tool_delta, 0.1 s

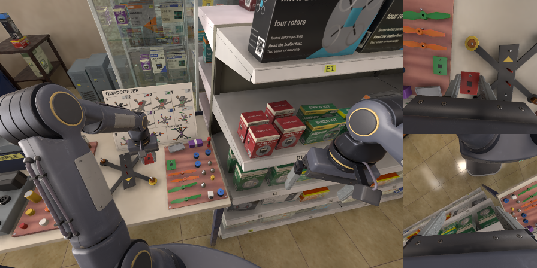R 275 396 199, 0 100 0, -97 0 23, 110. L -229 625 453, 0 100 0, -97 0 -24, 39. Base. Camera 701, 0 72 70, 100 0 0

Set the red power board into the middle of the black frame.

R500500500500500500500 L504559493500500488491
